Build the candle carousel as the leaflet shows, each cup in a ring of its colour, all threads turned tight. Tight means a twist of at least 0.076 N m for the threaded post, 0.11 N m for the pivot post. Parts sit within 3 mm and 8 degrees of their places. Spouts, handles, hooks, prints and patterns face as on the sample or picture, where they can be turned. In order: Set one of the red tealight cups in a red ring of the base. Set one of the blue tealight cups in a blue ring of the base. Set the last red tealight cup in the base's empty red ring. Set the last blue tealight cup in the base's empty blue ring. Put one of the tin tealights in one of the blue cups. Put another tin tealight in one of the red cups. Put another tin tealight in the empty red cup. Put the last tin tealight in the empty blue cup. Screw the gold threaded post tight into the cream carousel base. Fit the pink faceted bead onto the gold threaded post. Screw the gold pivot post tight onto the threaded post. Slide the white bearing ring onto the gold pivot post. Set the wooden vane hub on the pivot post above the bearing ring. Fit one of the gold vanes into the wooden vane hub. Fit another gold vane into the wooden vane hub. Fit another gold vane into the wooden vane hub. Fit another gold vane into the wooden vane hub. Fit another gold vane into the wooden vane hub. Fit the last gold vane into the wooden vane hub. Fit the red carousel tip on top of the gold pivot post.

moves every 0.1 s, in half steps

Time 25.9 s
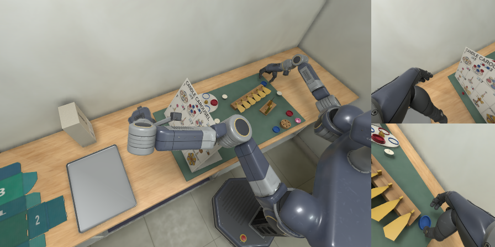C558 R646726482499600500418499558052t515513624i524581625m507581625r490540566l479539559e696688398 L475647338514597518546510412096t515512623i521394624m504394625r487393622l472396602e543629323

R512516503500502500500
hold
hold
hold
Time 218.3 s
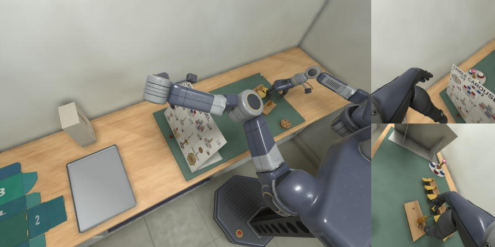C558 R645718435500600500400500510046t515516624i524577625m507577625r490540566l479540559e728665383 L488640370517597515528510405096t515512623i521394624m504394625r487393622l472396602e553622342

R500508497
hold
hold
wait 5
R498498497
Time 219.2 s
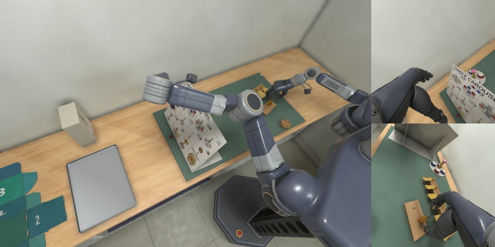C558 R645719435500600500400500510046t515516624i524577625m507577625r490540566l479540559e728665382 L488640370517597515528510405096t515512623i521394624m504394625r487393622l472396602e553622342

hold
hold
R500498497
R500500497t500505500i500496500m500496500
R500512497i500495500m500495500
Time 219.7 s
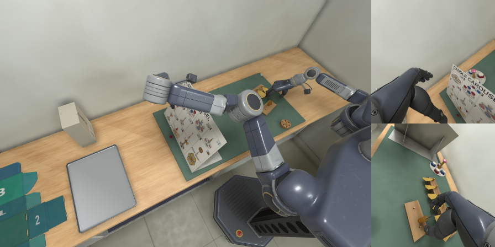C558 R645719435500600500400500510042t515518624i524575625m507575625r490540566l479540559e727666383 L488640370517597515528510405096t515512623i521394624m504394625r487393622l472396602e553622342

R500528497t500505500i500495500m500495500
R499534498t500501500i500499500m499500500
R500530497t501505499i499497499m500498499
R500522497t500503500i500498500m500498500
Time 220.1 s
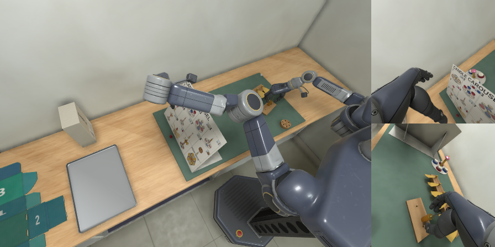C558 R645726435500600500400500510034t515523624i523571625m506572625r490540566l479540559e727670382 L488640370517597515528510405096t515512623i521394624m504394625r487393622l472396602e553622342

R500512497t500505499i500497500m500497500
Rt501510498i500495499m500495499r500500497l500500498
Rt500502500i500499500m500499500r500501500l500499500
Rt500497501i500501501m500501501r500500501
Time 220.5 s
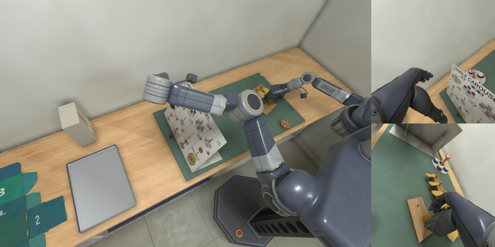C558 R645727435500600500400500510024t516529623i524568625m506569625r490540565l479539558e726671382 L488640370517597515528510405096t515512623i521394624m504394625r487393622l472396602e553622342

Rm500502501
Rt500501500i500497500m500497500l500500501
R500500497t500505500i500494500m500495500
R500502497i500494500m500495500
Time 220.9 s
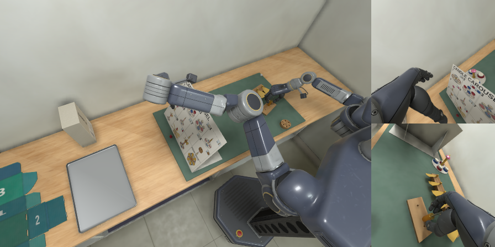C558 R645727435500600500400500510022t515528624i524566626m506566625r490540566l478539560e726671382 L488640370517597515528510405096t515512623i521394624m504394625r487393622l472396602e553622342

Rt500504500i500494500m500495500
Rt500503500i500494500m500495500
Rt500503500i500494500m500495500
Rt500503500i500494500m500495500
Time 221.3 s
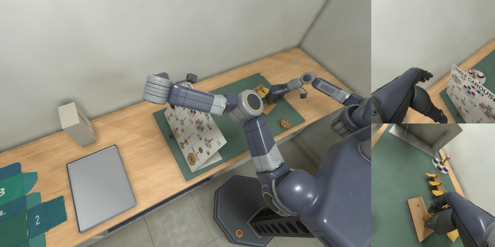C558 R645728435500600500400500510013t515532624i524559626m506560625r490540566l478539560e726671381 L488640370517597515528510405096t515512623i521394624m504394625r487393622l472396602e553622342

Rt500504500i500493499m500495500
Rt500499500i500499499m500495500
Rt500502499i499497499m500499499
Rt501508498i499495499m500498499r500500499l500500499
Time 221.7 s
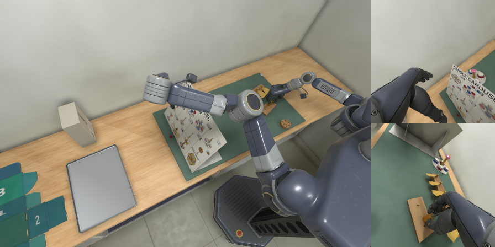C558 R645728435500600500400500510011t515531625i524557626m506557625r490540566l478539560e726671381 L488640370517597515528510405096t515512623i521394624m504394625r487393622l472396602e553622342

Rt501513496i499493498m500497498r500500497l501500497
Rt501512497
R499496498m499495498r500500497l501501497
R499494498t502511497r500500497l501501497
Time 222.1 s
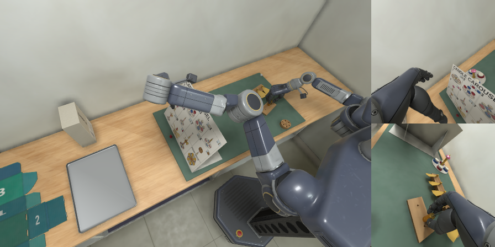C558 R645727435500600500400500510008t515533624i525556626m506557625r490540563l479539556e726671382 L488640370517597515528510405096t515512623i521394624m504394625r487393622l472396602e553622342

R500490497i498494498r500500497
R498484497
R490474497r500500497l500500498e496478515
R478464497e492474523
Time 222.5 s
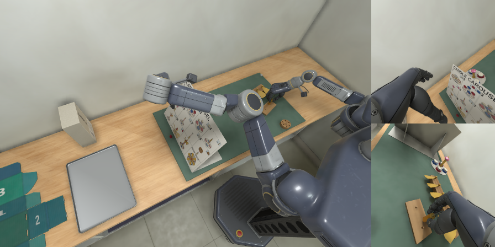C558 R643723435500600500400500510008t515533624i524556626m506557625r490540559l479540554e726668383 L489640370517597515528510405096t515512623i521394624m504394625r487393622l472396602e553622342

R455462496t502512497i498493498r500501497l500500498
R433464498t502514496i498492497m500494497l500501498
R416464498t502515496i498491497m500493497
R406464498r499501499e446470565
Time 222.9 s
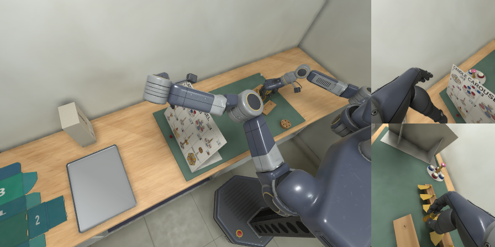C558 R628716435500600500400500509008t515533624i524556626m506557625r490541557l479541551e721664392 L488640370517597515528510405096t515512623i521394624m504394625r487393622l472396602e553622342

R402468496l500501499
R402468496500500500500
R400468497r500502499
R400470497e415476554
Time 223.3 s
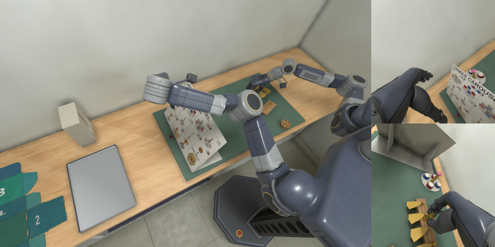C558 R605709435501600500400501509008t515533624i524556626m506557625r490542556l478542551e706659405 L488640370517597515528510405096t515512623i521394624m504394625r487393622l472396602e554622342

R399474496e415476546
R399474496e408476541
R400474497
R400474497
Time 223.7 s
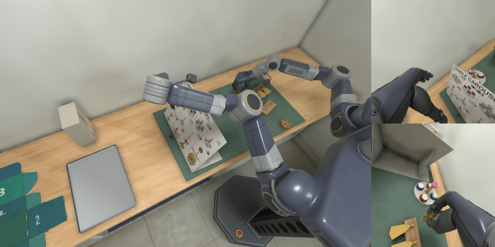C558 R583704435500600500400501509008t515533624i524556626m506557625r490543556l478542551e687653414 L488640370517597515528510405096t515512623i521394624m504394625r487393622l472396602e554622342

R400476497
R400476497e397484512
R399476498e398484504
R400480497e393484498
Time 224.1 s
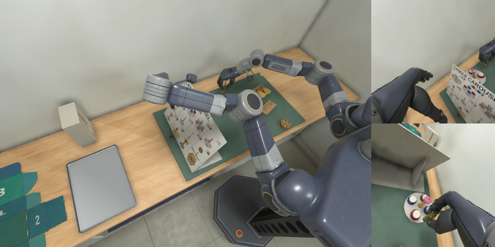C558 R563699435501600500400501509008t515533624i524556626m506557625r490543556l478542551e665650417 L488640370517597515528510405096t515512623i521394624m504394625r487393622l472396602e554621342

R406486495
R415488496
R435498496
R456508498
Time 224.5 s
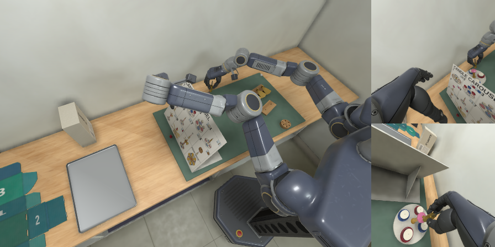C558 R543698434501600500400501509008t515533624i524556626m506557625r490543556l478542551e645649414 L488640370517597516529510405096t515512623i521394624m504394625r487393622l472396602e554622342

R477510500
R493510500
hold
R503500498
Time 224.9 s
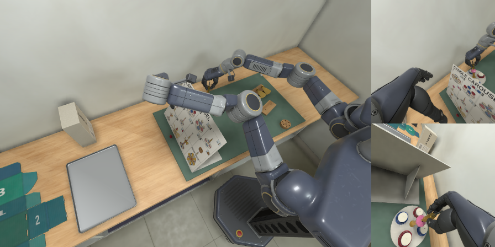C558 R540700434500600500400500509008t515533624i524556626m506557625r490543556l478542551e641650413 L488640370517597515528510405096t515512623i521394624m504394625r487393622l472396602e554622342

hold
hold
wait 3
R504498499
hold
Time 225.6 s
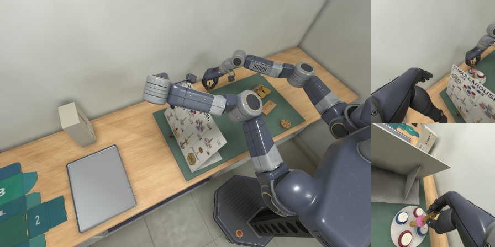C558 R541700434500600500400500509008t515533624i524556626m506557625r490543556l478542551e642650413 L488640370517597515528510405096t515512623i521394624m504394625r487393622l472396602e554622342

hold
hold
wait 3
R500502497
R499504496
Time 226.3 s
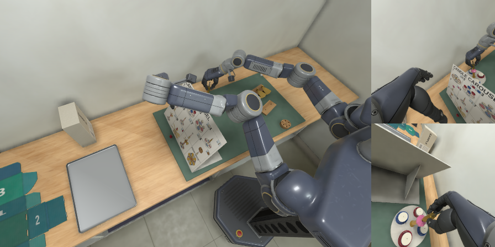C558 R541700434500600500400500509008t515533624i524556626m506557625r490543556l478542551e642651413 L488640370517597515528510405096t515512623i521394624m504394625r487393622l472396602e554622342

R501504494
R502504496
R503508498
R502512499
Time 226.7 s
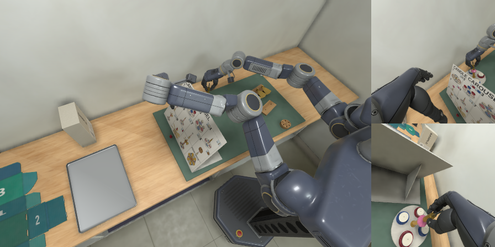C558 R540702434500600500400500509008t515533624i524556626m506557625r490543556l478542551e642652413 L488640370517597516528510405096t515512623i521394624m504394625r487393622l472396602e554622342

R502512499
R502508499500504500500
R502506496500530500500e504480502
R500504497502560499500
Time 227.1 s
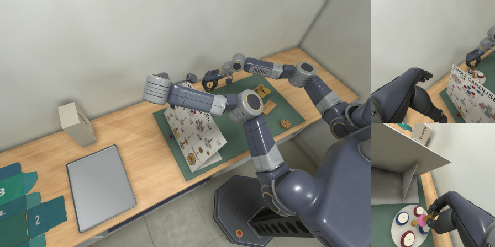C558 R541703434500600500403500525007t514533625i524555626m506557625r490543556l478542551e642650413 L488640370517597516528510405096t515512623i521394624m504394625r487393622l472396602e554622342

R500506497502574499500
R502506496500576500500e481482492
R502504496500576500500e463508488
R500504497500580500500
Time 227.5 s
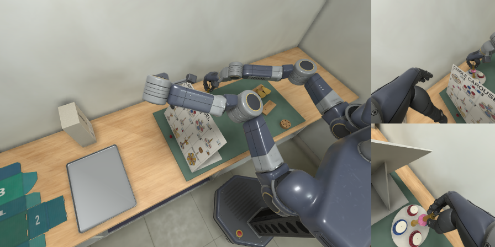C558 R540703434500600500432500574007t514533625i524555626m506557625r490543556l478542551e639645412 L488640370517597516529510405096t515512623i521394624m504394625r487393622l472396602e554622342

R500504497500580500500
R502504496502552499500
hold
hold
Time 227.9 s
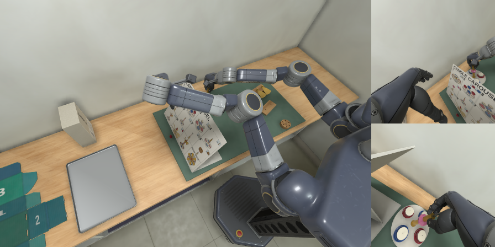C558 R540703434500600501458500591007t514533625i524555626m506557625r490543556l478542551e631645408 L488640370517597516528510405096t515512623i521394624m504394625r487393622l472396602e554621343

R502504496
R501504494t503512497i498494498m500495498
R493502488t501504499i499498499m500498499
R490500483498496501500t500499500i500501500m500501500
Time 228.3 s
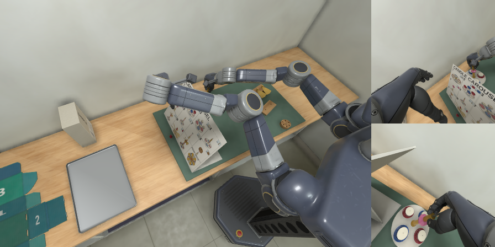C558 R540703434501600501458500591009t513533625i524555626m506558626r490543556l478542551e630645408 L488640370517597515528510405096t515512623i521394624m504394625r487393622l472396602e554621342

R509500486498494501500t500498500i500502500m500502500
R534500495500494500500t500496500i500504500m500502499
R543500498500494500500t500497500i500503500
R543502498499494498500e536492515
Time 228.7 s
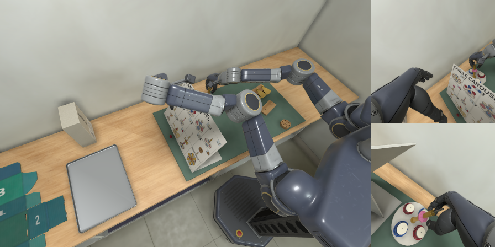C558 R544703433499600501453499588019t513530625i526566627m506562625r490543556l478542551e636644411 L488640370517597516529510405096t515512623i521394624m504394625r487393622l472396602e554621342

R533502500499496498500i498494498e524496509
R517502510499496498500i497491497e511506504
R488502527499494498500i498490497e485508494
R460500537500494500500
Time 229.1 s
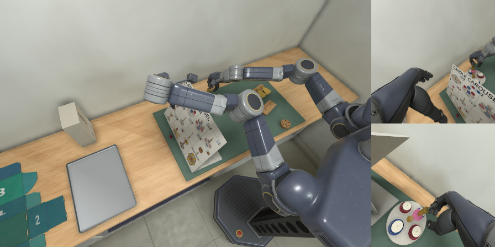C558 R545704438500600500450500587015t514530625i524557624m506562625r490543556l478542551e639644412 L489640370517597515528510405096t515512623i521394624m504394625r487393622l472396602e554622342

R462498513500494500500t501501500i500503500r500499502l500499501
R476498481500494500500t501502500i500505501r500498506l500498505
R478498477i500505501r500499505l500499504
R470496483501496502500t505502500r500500504l500499503
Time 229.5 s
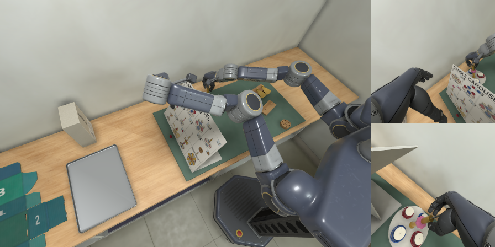C558 R539704436501600500447500585019t509527625i524561625m506562625r490541561l478540555e633645409 L489640370517597515528510405096t515512623i521394624m504394625r487393622l472396602e554622342

R484498475501494502500t507505499r500500502l501500502
R507500470500494500500t508507499
R534500489500496500500t503504499r500500502l501500502e535490516
R549498506500496500500t500501500m501500500r500500502l500500502
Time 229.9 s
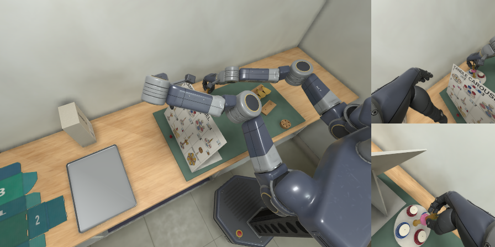C558 R541704433501600500443500582016t517532624i524562625m506565626r490541563l479540557e635645410 L488640370517597516529510405096t515512623i521394624m504394625r487393622l472396602e553622342

R550498507500494500500t498499500
R541498504500494500500r500499501
R529502506499496498500i498493499
R510502507499496498500i498491498
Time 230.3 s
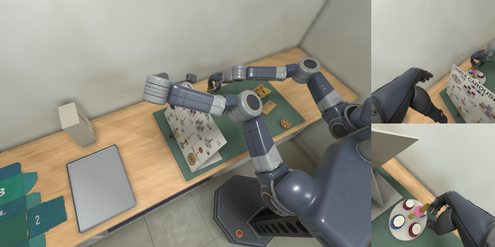C558 R548704435501600500440500580016t515532624i524563626m507562625r490541565l478540558e643644413 L488640370517597515528510405096t515512623i521394624m504394625r487393622l472396602e553622342

R477498522500494500500i499493498
R452498533500494500500i500499499l500499501
R460500507500494500500i501502500r500500501
R480500477i501503501e481500492
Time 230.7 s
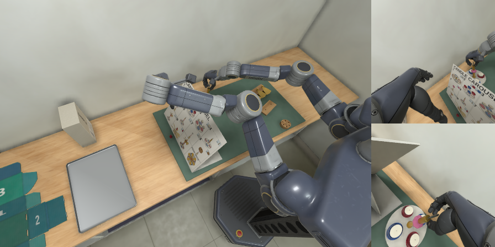C558 R541704438501600500437501578015t513531624i524561625m507562625r490540565l478539559e637647411 L488640370517597515528510405096t515512623i521394624m504394625r487393622l472396602e553622342

R481498474501496502500e483496490
R472498479500494503500t504501500
R487498472498494501500t507504500
R511498472500494500500t508508500
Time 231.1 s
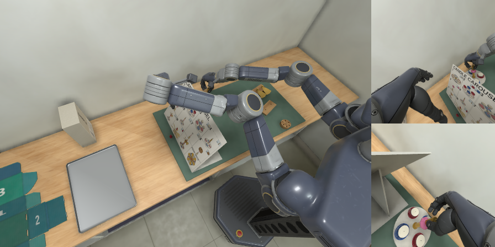C558 R538704433501600500434501575017t515530624i524562625m507562625r490540566l478539559e634646410 L488640370517597516528510405096t515512623i521394624m504394625r487393622l472396602e554622342

R534500492503496500500t503505500
R547498512501496502500t500501500l501500501
R549498516500496500500t498499500m499497499
R542500509499494498500m499496499e531498512
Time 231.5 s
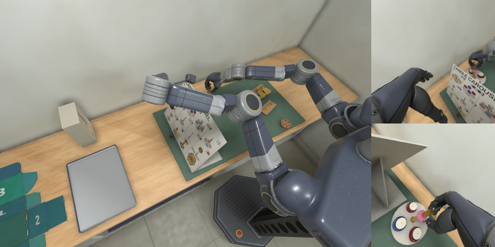C558 R545703435500600501431499572018t516532625i526569627m506562625r490540566l479539560e643646413 L488640370517597516529510405096t515512623i521394624m504394625r487393622l472396602e553622342

R529500508499494498500i498492499m500499500
R509502508i498490498
R473500518500496500500i499493498
R449498526500494500500i500499500
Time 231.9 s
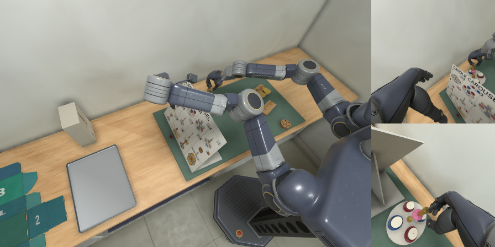C558 R544703438500600500428500570013t515532625i523559625m507561625r490540566l479539560e643646413 L489640370517597515528510405096t515512623i521394624m504394625r487393622l472396602e554621343

R461500502500494500500i500502500
R484500475500494500500
R482496469501494502500
R472496473501494502500t505500500
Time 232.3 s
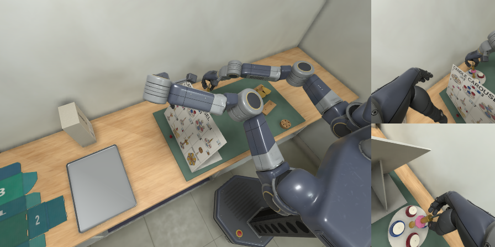C558 R539704436501600500425500567018t509528625i523562625m507561625r490540566l479539560e638648411 L489640370517597515528510405096t515512623i521394624m504394625r487393622l472396602e554621343

R492498483t508503500e494498499
R520500493498496501500t509505499e523496510
R522498499t507508499
R513498500t503506499
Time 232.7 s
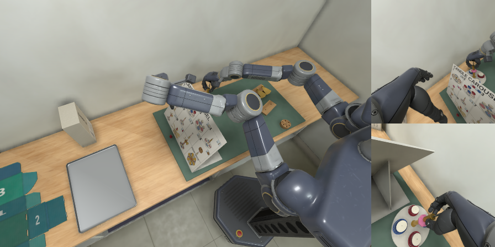C558 R540704434500600500424500564015t518531624i523562625m507561625r490540566l479539560e640647412 L488640370517597516529510405096t515512623i521394624m504394625r487393622l472396602e554621342

hold
Rt499503499
Rt498503499
Rt497502499
Rt496502499
hold
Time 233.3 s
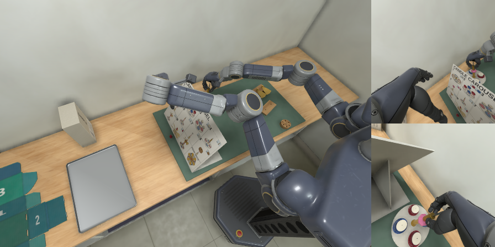C558 R541704434500600500424500565014t518533624i523562625m507561625r490540566l479539560e640647412 L488640370517597516528510405096t515512623i521394624m504394625r487393622l472396602e554621342

R503498500500498500500t496499500i500503501m500503500
R502498499500490500500i500503500
R502498499500478500500t498498500
R503498498500456500500
